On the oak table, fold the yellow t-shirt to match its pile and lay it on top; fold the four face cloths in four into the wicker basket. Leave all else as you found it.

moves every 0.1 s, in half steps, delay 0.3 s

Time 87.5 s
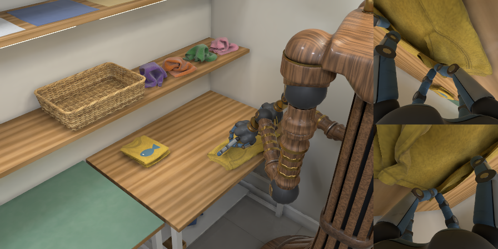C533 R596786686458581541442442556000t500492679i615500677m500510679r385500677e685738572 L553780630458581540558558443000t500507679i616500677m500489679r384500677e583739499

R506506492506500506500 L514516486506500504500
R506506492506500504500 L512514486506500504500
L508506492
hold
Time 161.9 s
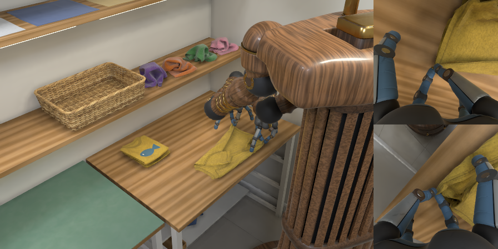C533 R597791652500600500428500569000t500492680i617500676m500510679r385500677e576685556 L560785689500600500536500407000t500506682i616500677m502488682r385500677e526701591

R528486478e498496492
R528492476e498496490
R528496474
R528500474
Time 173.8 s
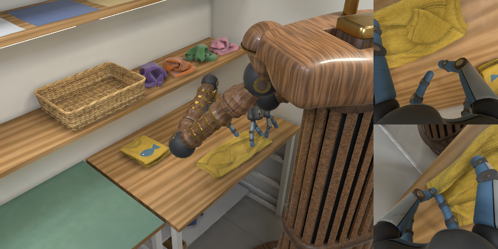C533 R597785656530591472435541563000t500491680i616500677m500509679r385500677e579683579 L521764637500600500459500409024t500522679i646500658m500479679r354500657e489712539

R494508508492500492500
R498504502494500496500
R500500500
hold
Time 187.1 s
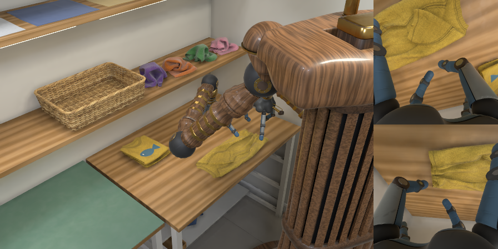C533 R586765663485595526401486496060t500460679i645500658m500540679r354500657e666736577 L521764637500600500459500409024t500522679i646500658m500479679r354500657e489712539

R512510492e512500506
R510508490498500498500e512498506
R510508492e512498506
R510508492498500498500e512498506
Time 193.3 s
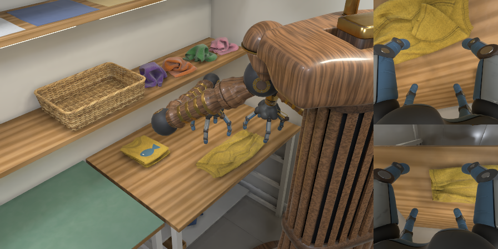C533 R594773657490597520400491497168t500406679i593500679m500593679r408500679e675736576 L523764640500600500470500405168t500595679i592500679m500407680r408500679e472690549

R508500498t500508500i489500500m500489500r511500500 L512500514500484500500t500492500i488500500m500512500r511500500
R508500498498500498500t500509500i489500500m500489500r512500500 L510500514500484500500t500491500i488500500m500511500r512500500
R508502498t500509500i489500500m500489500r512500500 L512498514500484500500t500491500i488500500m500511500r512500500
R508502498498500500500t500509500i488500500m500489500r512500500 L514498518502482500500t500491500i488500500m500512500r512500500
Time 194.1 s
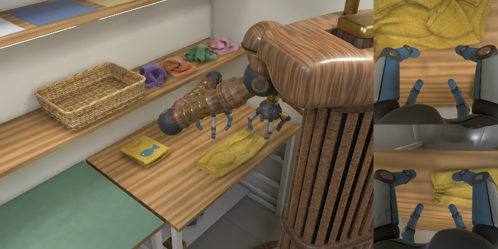C533 R597774657491598518400491498123t500425679i566500679m500568679r435500679e675736575 L527764647500600500495500400122t500575679i564500679m500433679r436500679e478694554

R506500498498500500500t500512500i487500500m500487500r513500500 L514500518502480500500t500488500i488500500m500513500r513500500
R506500498498500500500t500512500i487500500m500487500r513500500 L516498518502478500500t500487500i487500500m500513500r513500500
R508502496498500498500t500512500i487500500m500487500r513500500 L516498518500478500500t500487500i487500500m500513500r513500500
R508502496496500498500t500513500i487500500m500486500r513500500 L514500520500478500500t500487500i487500500m500513500r513500500
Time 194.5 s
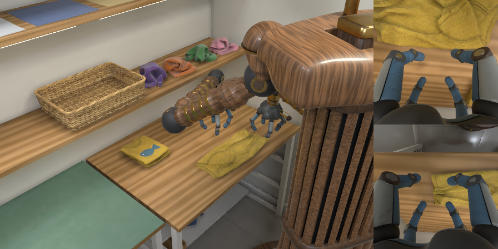C533 R598775657492598516400492498095t500439679i551500679m500553679r450500679e675736576 L529764652500600500510500401094t500561679i550500679m500448679r450500679e481695559

R506502498t500513500i492500500m500486500r508500500 L516500520502478500500t500487500i494500500m500513500r506500500
R508504500498500500500t500513499i493500499m500493499r506500499 L516500520502478502500t500487499i494500499m500507499r506500499e518502522
R508504498498500498500t500513499i495500499m500495499r504500499 L518500518500478502500t500487499i496500499m500505499r504500499e518500524
R506502498498500498500t500503499i493500498m500493498r507500498 L518500518500476500500t500497498i492500497m500507497r509500497e520502522
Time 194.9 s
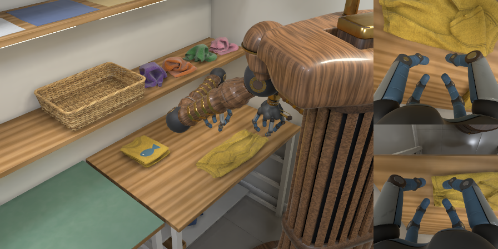C533 R599775656493599514400493498063t500454679i536500680m500537680r465500679e676736577 L532765656500600500527499404063t500545679i535500679m500463680r465500680e485697563

R504502498498500500500t500510495i479500491m500479491r521500491 L518500518502476500500t500489495i478500491m500521491r521500491e520504520
R506504498498500500500t500503500i500500501m499500500r501500500 L516502520502476500500t500497501i500500501m500500501r500500501
R506504498496500498500t500501502i505500502m500505502r495500502 L518502520500478500500t500494498i494500497m500506497r506500497
R504504498t500498503 L520500518500478500500t500505503i511500505m500489505r489500505
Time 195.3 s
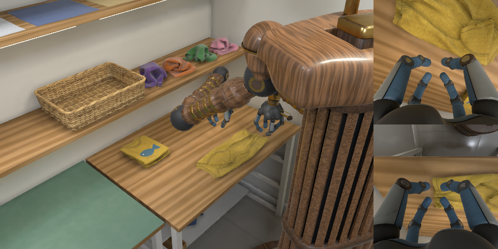C533 R600776656494599513400494498042t500466678i528500678m500528678r472500678e676736577 L536765661500600500544500410042t500533678i528500677m500472678r472500678e490698567

R504504498498500498500t500502499i496500498m500496499r504500499 L520502516502476500500t500501500i503500501m500497501r497500501
R502504498t500502500i502500501m500502501r498500501 L518502516502476500500t500502502i507500503m500493503r493500503
R502504498498500500500i502500501r498500501 L518502516500476500500
R502506498496500500500 L520502518500478500500r497500501
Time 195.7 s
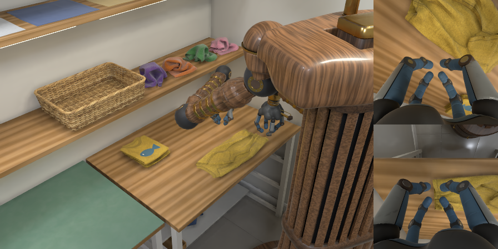C533 R601777656495599510400495498040t500469679i529500678m500528678r471500678e676735579 L540766666500600500559500420035t500530677i525500677m500475677r476500677e494699571

R502506498 L520502516502478502500
R502504498498500498500m500501500 L520502516502478500500e518498520
R500504498498500498500 L520502514502478500500
R500504500498500498500 L518502516502478500500
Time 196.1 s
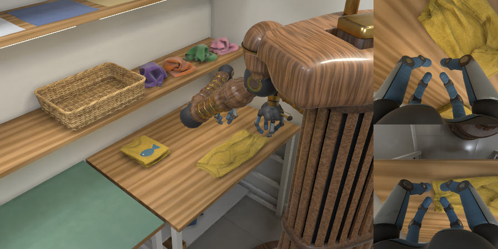C533 R601779656496600508400496498039t500470679i529500679m500529679r471500679e677735580 L544767670500600499573499432040t500530678i529500678m500471679r471500678e499700575

R500504500 L518502514500478500500
R500506498498500500500 L518502514500478500500
R500506498496500500500 L520502514502478500500
R500504498 L518504512500480500500
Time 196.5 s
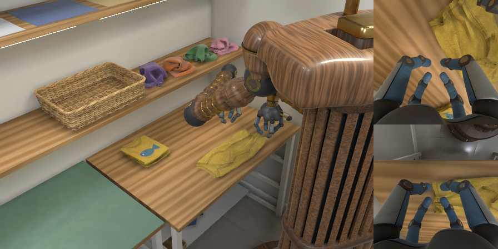C533 R601780656497600507400497498040t500471679i529500679m500530679r471500679e677734582 L548768673500600500584500445040t500530678i529500678m500471679r471500679e503701578

R500504500498500498500 L518504512500480500500
R500506500 L518502512502480500500
R498504500498500500500 L518502510502482500500
R498504498498500500500 L516502510500482500500e516492516
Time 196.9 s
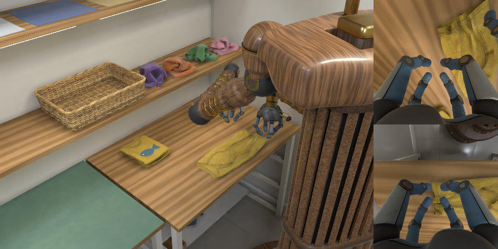C533 R600781656498600505400498498040t500471679i529500679m500530679r471500679e677734583 L552769677500600499592499460040t500530678i529500678m500471679r471500679e508701581

R498504498 L518504510500482500500e516492518
R498504498498500500500 L516502510502484500500
R500504498 L514502508502484500500
R500504500498500498500 L514500508500484500500
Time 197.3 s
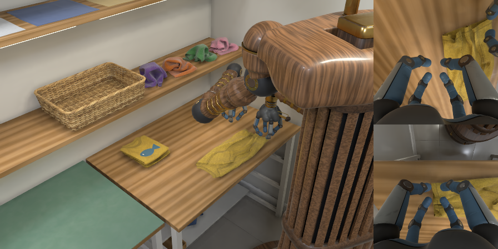C533 R600783656499600503400499498040t500471679i529500679m500530679r471500679e677733585 L556769680500600499597500474040t500530678i529500678m500471679r471500679e512701584

R498504498 L514502508500486500500
R498502500 L514502508500486500500
R500502498 L512502508500486500500
R500502498498500500500 L510500506502488502500
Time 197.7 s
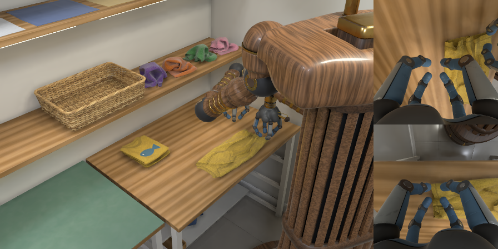C533 R600784657500600501400500498040t500471679i529500679m500530679r471500679e677733587 L559770682500600500599500486040t500530678i529500678m500471679r471500679e516701586

R500504498 L510502504502490502500
R500502500 L510502506500490500500
R498502498 L510500504500490500500
L506498502
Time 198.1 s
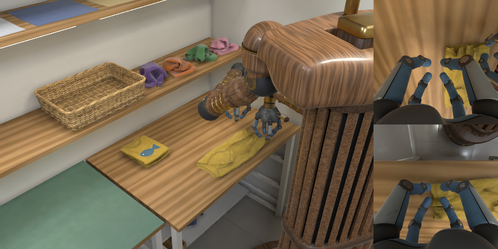C533 R599785657500600500400500498040t500471679i529500679m500530679r471500679e677733587 L561771684500600500600500496040t500530678i529500678m500471679r471500679e519700588

hold
hold
hold
hold
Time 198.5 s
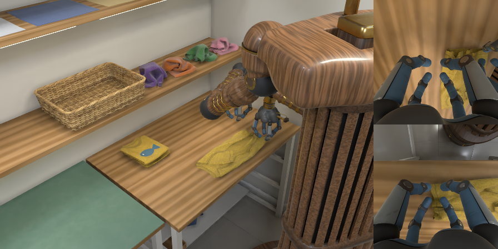C533 R599785657500600500400500498040t500471679i529500679m500530679r471500679e676732588 L563772685500600500600500501040t500530678i529500678m500471679r471500679e521700590

hold
L498498498
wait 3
R500506498
R498512496
R496518494
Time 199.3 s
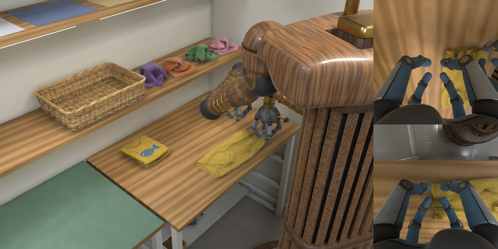C533 R599785657500600500400500498040t500471679i529500679m500530679r471500679e676732588 L563772685500600500600500501040t500530678i529500678m500471679r471500679e521700590

R496520494
R498520496
R498516496500500500500
hold
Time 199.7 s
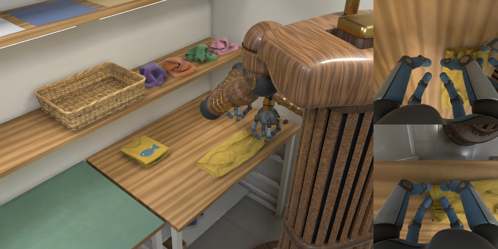C533 R598789656500600500400500498040t500471679i529500679m500530679r471500679e676733587 L563771685500600500600500501040t500530678i529500678m500471679r471500679e521700590

hold
R500502498
hold
hold
Rt500504500i495500500m500498501r504500500
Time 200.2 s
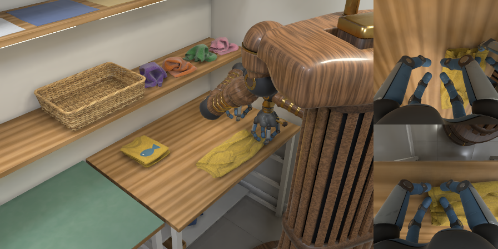C533 R598791656499600500400499498038t500471679i529500679m500528678r471500679e676733586 L563771685500600500600500501040t500530678i529500678m500471679r471500679e521700590

Rm500497501r505500500
Rt500505500i494500500m500497501
Rt500505500i494500499m500496500r505500500
Rt500505500i494500500m500496500r505500500
Rt500505500i494500500m500496500r505500500
Rt500505500i495500500m500496500r506500500
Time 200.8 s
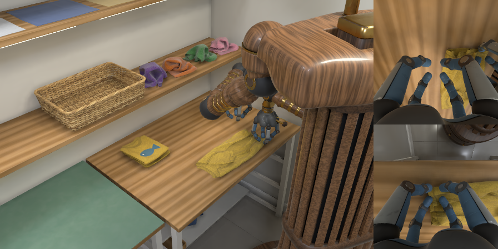C533 R598791656499600500400499498031t500475679i525500679m500526679r475500679e676733586 L563771685500600500600500501040t500530678i529500678m500471679r471500679e521700590

Rt500505500i494500499m500496500r506500499
Rt500505500i494500499m500496500r506500499
Rt500505500i494500500m500496501r506500500
Rt500505500i494500500m500496500
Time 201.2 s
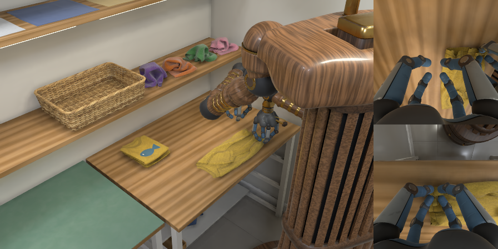C533 R598791656499600500400499498021t500481679i519500679m500522678r479500679e676733586 L563771685500600500600500501040t500530678i529500678m500471679r471500679e521700590

Rt500506499i494500499m500495500r506500499
Rt500507499i492500499m500500499r507500499
Rt500506499i491500499r503500499
Rt500512493i482500490m500485492r516500491
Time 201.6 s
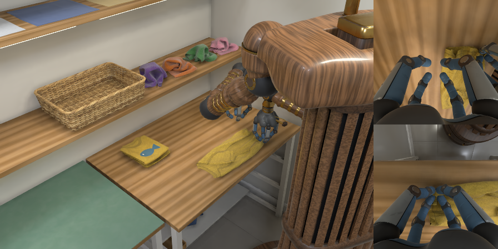C533 R598791656499600500400499498013t500485680i515500680m500518679r484500680e676733586 L563771685500600500600500501040t500530678i529500678m500471679r471500679e521700590

Rt500524484i466499475m500467480r533499477
Rt500533475i454499459m500455466r546498462
Rm500456466r546499462
hold
